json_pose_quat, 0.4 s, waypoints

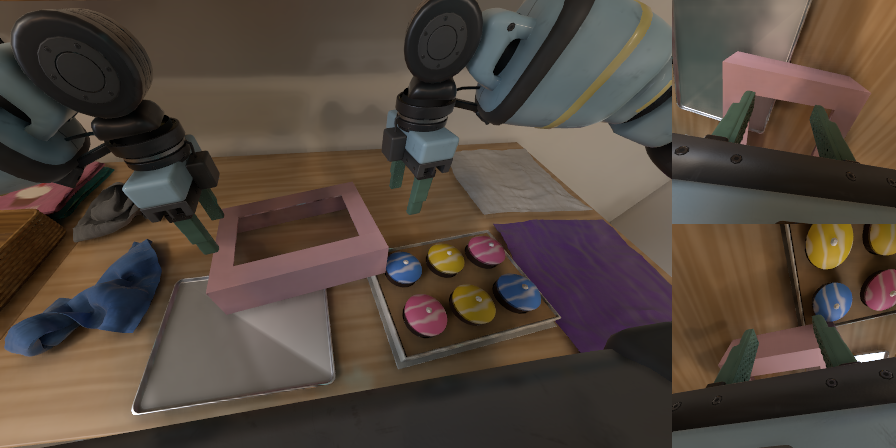R 472 -167 143, -7 -4 -100, -99 -9 7, 61. L 443 147 138, -7 -6 -100, 99 10 -8, 62. Base. Head -8 50. Camera 204 -11 405, 64 -9 -77, -14 -99 0
{"right": {"position": [0.472, -0.167, 0.143], "rotation": [0.038, 0.739, -0.673, -0.011], "gripper": 0.061}, "left": {"position": [0.443, 0.147, 0.138], "rotation": [0.005, -0.670, -0.741, 0.048], "gripper": 0.062}, "base": [0.000, 0.000, 0.000], "head": [-0.140, 0.873]}

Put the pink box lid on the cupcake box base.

{"right": {"position": [0.489, -0.131, 0.114], "rotation": [0.042, 0.740, -0.672, -0.011]}, "left": {"position": [0.459, 0.189, 0.102], "rotation": [0.007, -0.669, -0.741, 0.054]}, "head": [-0.142, 0.873]}
